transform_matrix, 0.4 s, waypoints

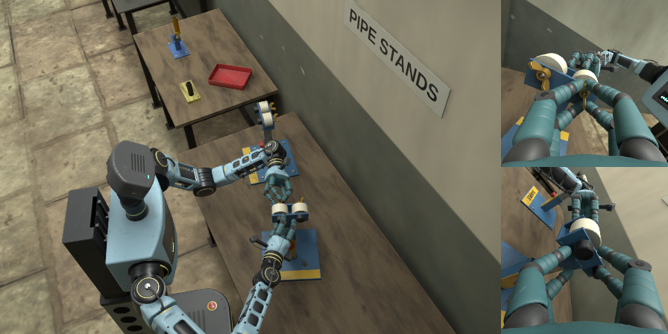R 486 -1 1053, 41 90 -16, 44 -4 90, 35, tips 19 -26 131, 19 26 131, -19 26 131, -19 -26 131. L 483 90 1061, -10 -99 0, -88 9 47, 0, tips 19 6 131, 19 -7 131, -19 -7 130, -19 7 130. Base. Camera 375 -831 2375, 2 64 -77, 99 -13 -8
right matrix: -0.801 0.442 0.405 0.486 0.433 -0.042 0.901 -0.001 0.415 0.896 -0.158 1.053; gripper: 0.035; thumb: 0.019 -0.026 0.131; index: 0.019 0.026 0.131; middle: -0.019 0.026 0.131; ring: -0.019 -0.026 0.131
left matrix: 0.462 -0.880 -0.104 0.483 -0.050 0.092 -0.995 0.090 0.885 0.465 -0.001 1.061; gripper: 0.000; thumb: 0.019 0.006 0.131; index: 0.019 -0.007 0.131; middle: -0.019 -0.007 0.130; ring: -0.019 0.007 0.130
base: 0.000 0.000 0.000

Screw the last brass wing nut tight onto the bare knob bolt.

right matrix: -0.889 -0.114 0.445 0.488 0.447 0.007 0.895 -0.003 -0.105 0.993 0.044 1.062; middle: -0.019 0.025 0.130; ring: -0.019 -0.025 0.131
left matrix: 0.990 -0.101 -0.096 0.483 -0.096 0.009 -0.995 0.091 0.101 0.995 -0.001 1.061; thumb: 0.019 -0.019 0.117; index: 0.019 0.033 0.099; middle: -0.019 0.032 0.095; ring: -0.019 -0.032 0.094
